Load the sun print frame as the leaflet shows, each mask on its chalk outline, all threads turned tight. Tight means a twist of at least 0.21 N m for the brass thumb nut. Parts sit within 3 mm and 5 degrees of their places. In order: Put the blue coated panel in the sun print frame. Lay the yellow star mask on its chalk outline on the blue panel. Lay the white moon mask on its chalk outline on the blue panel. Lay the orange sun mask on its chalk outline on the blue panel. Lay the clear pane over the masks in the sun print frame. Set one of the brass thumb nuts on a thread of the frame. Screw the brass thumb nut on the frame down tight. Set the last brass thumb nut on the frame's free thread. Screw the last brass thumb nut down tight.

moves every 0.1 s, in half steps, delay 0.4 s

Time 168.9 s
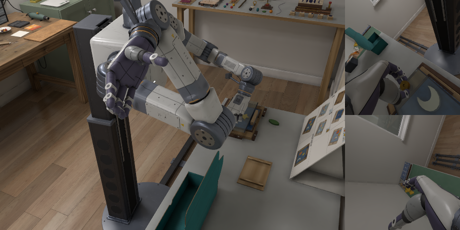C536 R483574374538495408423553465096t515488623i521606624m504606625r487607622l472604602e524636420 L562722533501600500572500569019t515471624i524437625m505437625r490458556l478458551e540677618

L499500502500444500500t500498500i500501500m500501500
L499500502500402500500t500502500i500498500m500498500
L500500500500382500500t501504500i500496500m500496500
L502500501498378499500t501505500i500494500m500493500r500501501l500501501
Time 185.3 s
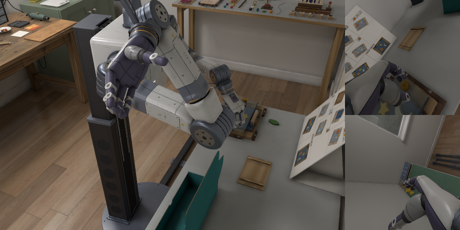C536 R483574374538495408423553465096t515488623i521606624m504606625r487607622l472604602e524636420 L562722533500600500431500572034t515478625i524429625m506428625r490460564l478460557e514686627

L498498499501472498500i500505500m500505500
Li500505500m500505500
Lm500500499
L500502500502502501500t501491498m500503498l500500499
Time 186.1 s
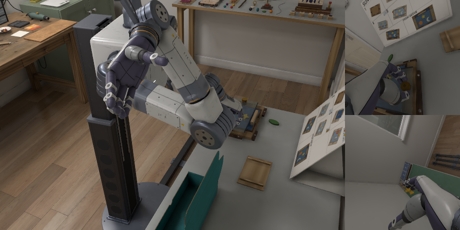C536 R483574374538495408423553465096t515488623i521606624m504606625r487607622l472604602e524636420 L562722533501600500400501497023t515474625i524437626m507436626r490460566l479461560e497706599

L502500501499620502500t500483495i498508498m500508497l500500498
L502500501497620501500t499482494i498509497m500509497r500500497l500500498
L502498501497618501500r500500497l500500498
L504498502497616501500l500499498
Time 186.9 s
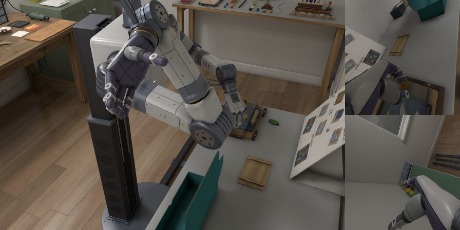C536 R483574374538495408423553465096t515488623i521606624m504606625r487607622l472604602e524636420 L561722533500600501475499597019t516471624i523437625m506437625r490460559l479460554e521679630

L501498498499488502500t499492498i500504499m500504499
L500500500500430500500t499500500i500499500m500499500l500500501
L500500500500396500500t500502500i500497500m500497500l500501501e438500544
L500498500498388499500t501504500i499495500m500496500e416532524
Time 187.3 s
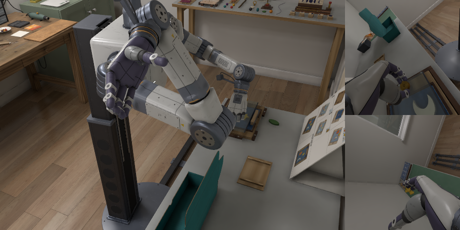C536 R483574374538495408423553465096t515488623i521606624m504606625r487607622l472604602e524636420 L562722533501600500541500591019t516471624i523437625m506437625r490459557l479459552e534675625

L501500498498384499500t501506500i500493500m500494500r500501502l500500502
L499502497500382500500i500494500m500495500r500500504l500500503e405580469
L499502497500380500500i500496500r500501503
L498502499500378500500i500499500r500500506l500500503
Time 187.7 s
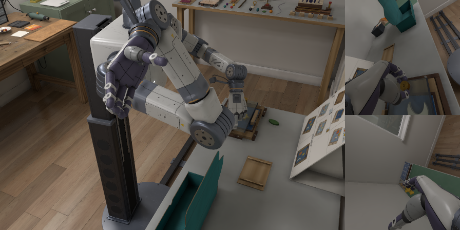C536 R483574374538495408423553465096t515488623i521606624m504606625r487607622l472604602e524636420 L562722533500600500496500600024t515473624i524435625m506434626r490459557l478459553e529675629

L500502500500378500500t499494500i500504500m500505500r500500506l501501504
L500502500500380500500
L498500499502404501500i500504500m500505500
L497500497502448501500t500496500i500504500m500506500
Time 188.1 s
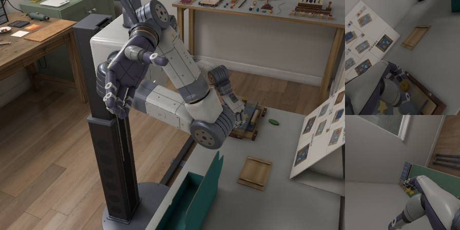C536 R483574374538495408423553465096t515488623i521606624m504606625r487607622l472604602e524636420 L562723533500600500425500566034t516478624i524428625m506429626r491460561l478460555e511689625

L499500497t500501500i500504500m500505500
Li500504500m500501499
L498502499502500501500i500502500
Lt501492498i500502499m500505498r499500499
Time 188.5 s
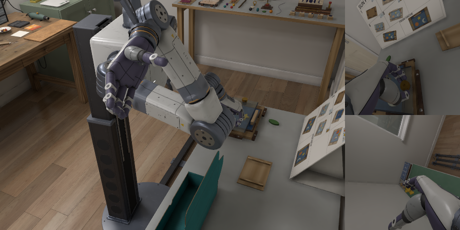C536 R483574374538495408423553465096t515488623i521606624m504606625r487607622l472604602e524636420 L562722533500600499400500500024t515473624i524433625m506434626r491460566l479461559e496705601

Lt501486497i499505499m500508498r500500497l500500497
Lt502484496i499506498m500509497r500500497
L500500500500504500500t502482495i498509498m500511496r500500497
L500500500500518500500t501485496i499507498r500500497l501499498
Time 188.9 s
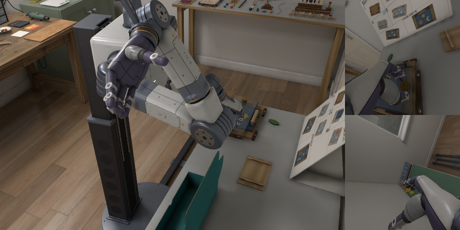C536 R483574374538495408423553465096t515488623i521606624m504606625r487607622l472604602e524636420 L562723533500600500400500497024t515474624i524435626m506434625r491460566l479461559e495706597

L500500500500532500500r500500497l501499498
L500500500500542500500m500510496r500500497l501499498
L500500500500544500500r500500497l500500498
L498500499500544500500
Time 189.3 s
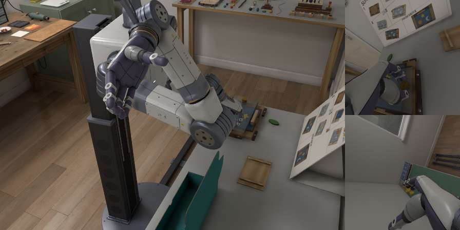C536 R483574374538495408423553465096t515488623i521606624m504606625r487607622l472604602e524636420 L562723533500600500400500499019t515470624i524436625m506436625r490460563l479460556e495706597

L498500499500544500500t500484495r500499497l500500498
L500500500500544500500
L500500500500542500500t500482494i499508497m499511496l500499498
L500500500499534502500t499483495i499507498m500510496r499499499
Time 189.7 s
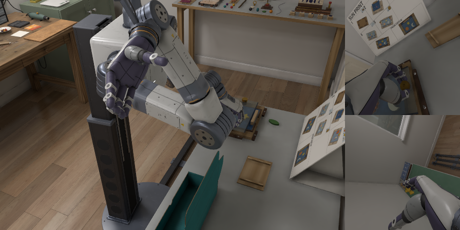C536 R483574374538495408423553465096t515488623i521606624m504606625r487607622l472604602e524636420 L562723533500600500404500527019t516470624i524436625m506436625r490460559l479459554e498703607

L500500500497524501500t498481494i498508498m500511496
L500500500498516499500t498479493i498509497m500512495r499499499
L500500500500514500500t498478492r500498499
L500500500500514500500
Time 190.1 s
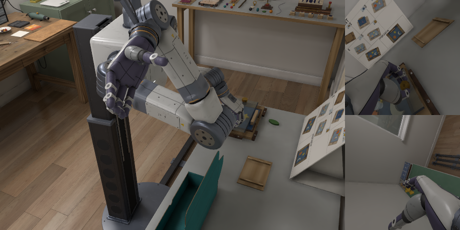C536 R483574374538495408423553465096t515488623i521606624m504606625r487607622l472604602e524636420 L562723533501600501415500553019t517470624i524437625m506436625r491459557l479459552e504697616

L500500500500516500500m500513495
L500500500500526500500
L500500500500536500500
L500500500500532500500t496478492
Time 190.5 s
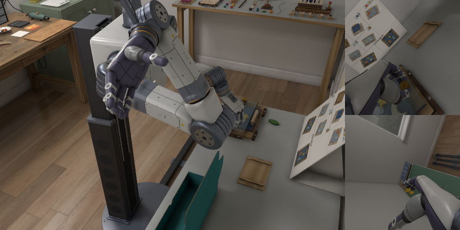C536 R483574374538495408423553465096t515488623i521606624m504606625r487607622l472604602e524636420 L562723533500600500422500563018t517470624i523437625m506436625r490457556l478459551e506693621

L500500500500522500500
L500500500500516500500
L501500498500516500500
L501500498500516500500
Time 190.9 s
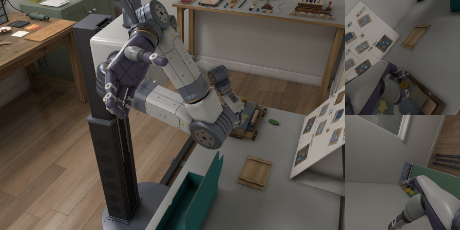C536 R483574374538495408423553465096t515488623i521606624m504606625r487607622l472604602e524636420 L562723533500600500436500576018t518470624i523437625m506437625r490457556l478459551e510689625

L500500500500516500500t494478492
L500500500500514500500
L500500500500514500500
L500500500500516500500
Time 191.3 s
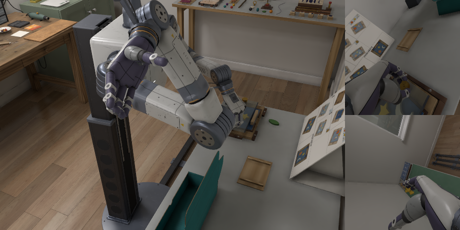C536 R483574374538495408423553465096t515488623i521606624m504606625r487607622l472604602e524636420 L562723533500600500445500583018t518470624i523437625m506437625r490457556l478459551e514685627

L502500501500516500500
L500500500500500500500t493478492i499508498
hold
hold
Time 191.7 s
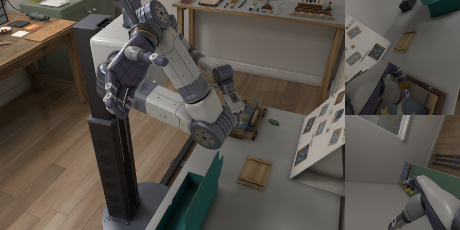C536 R483574374538495408423553465096t515488623i521606624m504606625r487607622l472604602e524636420 L562723533501600500453500588018t518470624i523437625m506437625r490457556l478459551e516683629

Lt492479492m500513494
hold
hold
L502500501500510500500
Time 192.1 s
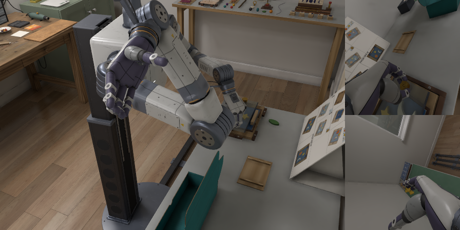C536 R483574374538495408423553465096t515488623i521606624m504606625r487607622l472604602e524636420 L562723533501600500454500589018t517470624i523437625m506437626r490457556l478459551e517683629

L502500501499524502500
L502500501499534502500
L502500501500538500500
L502500501500540500500t491478491
L502500501500538500500
L502500501500528500500
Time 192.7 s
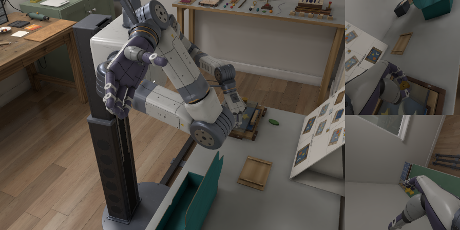C536 R483574374538495408423553465096t515488623i521606624m504606625r487607622l472604602e524636420 L562723533500600500463500593018t517470624i523437625m506437625r490457556l478459551e518681630

hold
L502500501500506500500
hold
hold
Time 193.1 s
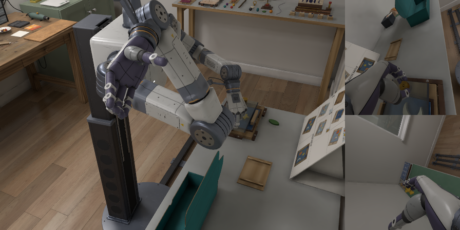C536 R483574374538495408423553465096t515488623i521606624m504606625r487607622l472604602e524636420 L562723533500600500487500599018t517470624i523437625m506437625r490457556l478459551e524677630

Lt495486496i500505499m500509497
Lt498497499i500501500m500502499
Lt500502500i500498500m500499500
L502500501t499503500i500496500m500496500
Lt498506500i500493500m500492500r500501501l500500501
Lt497507500i500493500m500492500r500502504l500501503
Lt497505500i500496500m500496500r500501503
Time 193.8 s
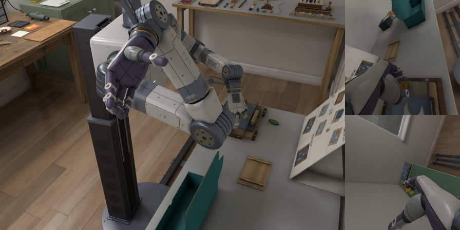C536 R483574374538495408423553465096t515488623i521606624m504606625r487607622l472604602e524636420 L562723533500600500490501600019t518470624i524437625m506436626r490457556l478459551e525677630

Lt498502500r500502506l501502506
Lr500501504l500500504
Ll500500503
Lr500500502l500500502
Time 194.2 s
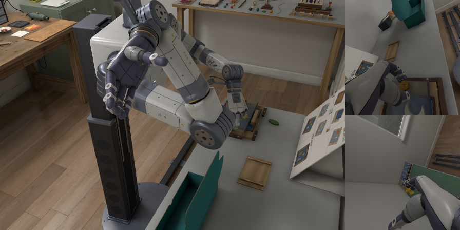C536 R483574374538495408423553465096t515488623i521606624m504606625r487607622l472604602e524636420 L562723533500600500491500600031t517476624i524430625m506429626r490458557l478459552e525677630

Lr500500502
Lr500500502
Lr500500502l501500501
L500490500
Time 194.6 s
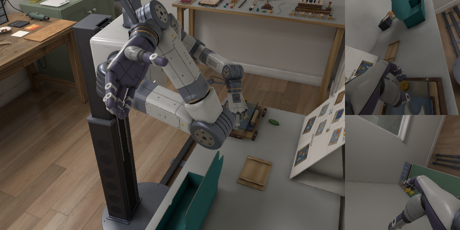C536 R483574374538495408423553465096t515488623i521606624m504606625r487607622l472604602e524636420 L562723533500600500491500600035t515478624i524429625m506428626r490460563l478460558e525677630

L500476500
L500464500500498500500
L500462500501496498500t500503500i500497500m500497500
L500464500498488495500t500514500i500485500m500486500
L497468501494476489500t500515500i500485500m500485500
L495472502489468485500
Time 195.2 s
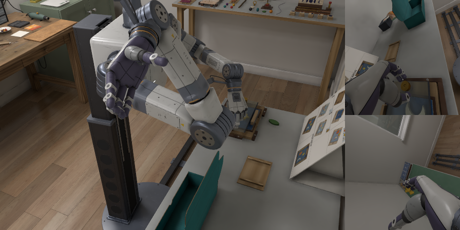C536 R483574374538495408423553465096t515488623i521606624m504606625r487607622l472604602e524636420 L562721533500600500491500600035t515478624i524429625m506428626r490460566l479460559e525676630

L495474502487464484500
L497474501486464486500
L498474499485464485500e446524504
L497476501485464485500
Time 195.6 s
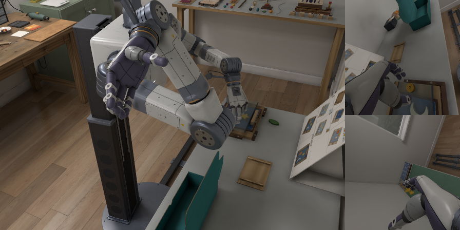C536 R483574374538495408423553465096t515488623i521606624m504606625r487607622l472604602e524636420 L562714533504600498482502598056t515488624i524417626m506417626r490460566l479460559e525674632

L497476501484464487500
L497474501486468488500
L500480500489478491500
L500490500
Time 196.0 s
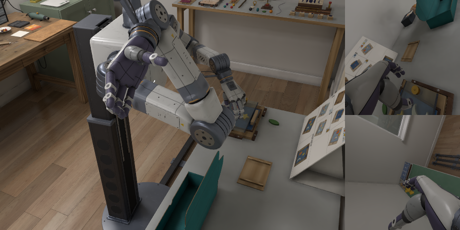C536 R483574374538495408423553465096t515488623i521606624m504606625r487607622l472604602e524636420 L562708533516598491460514590065t515493624i524413625m506413626r490460566l479460559e516675635

L502498501
hold
hold
hold
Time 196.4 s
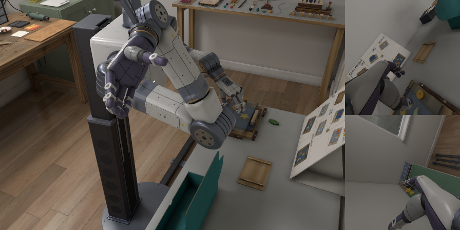C536 R483574374538495408423553465096t515488623i521606624m504606625r487607622l472604602e524636420 L562703533526596486443527578065t515493624i524413625m506413626r490460566l479460559e505682633

hold
hold
L500500500
hold
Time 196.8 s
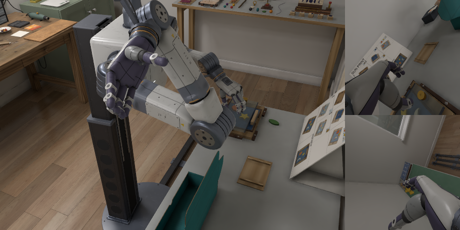C536 R483574374538495408423553465096t515488623i521606624m504606625r487607622l472604602e524636420 L562703533527595485443528577065t515493624i524413625m506413626r490460566l479460559e504682633

hold
hold
hold
hold
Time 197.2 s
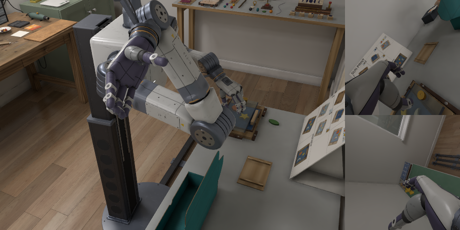C536 R483574374538495408423553465096t515488623i521606624m504606625r487607622l472604602e524636420 L562703533527595486443528577065t515493624i524413625m506413626r490460566l479460559e504682633

hold
hold
hold
hold
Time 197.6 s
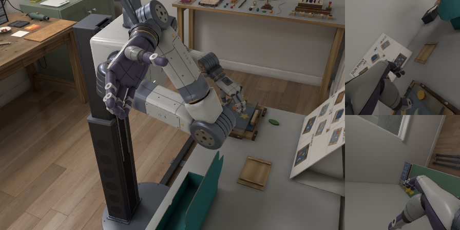C536 R483574374538495408423553465096t515488623i521606624m504606625r487607622l472604602e524636420 L562703533526595486443528577065t515493624i524413625m506413626r490460566l479460559e504682633

done
